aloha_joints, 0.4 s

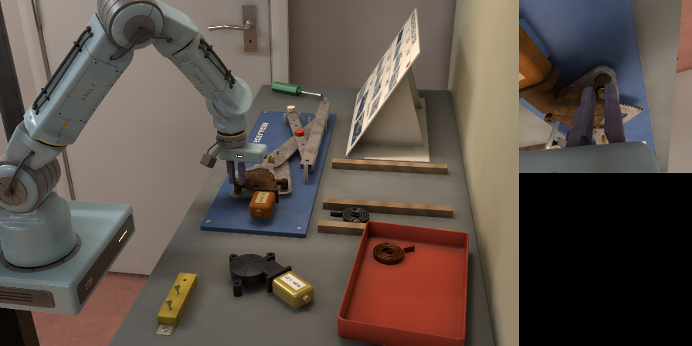R joints -4 35 39 117 -47 46 -28, 428 245 54, 0 0 -100, -99 14 0, 12. Torso joints 572. Base. Camera 769 -1006 727, -19 87 -46, 98 20 -4
[-0.075, 0.609, 0.682, 2.049, -0.812, 0.797, -0.489, 0.17, 0.572, 0.000, 0.000, 0.000]

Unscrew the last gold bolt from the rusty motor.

[-0.198, 0.571, 0.530, 2.045, -0.675, 0.750, 0.075, 0.17, 0.572, 0.000, 0.000, 0.000]
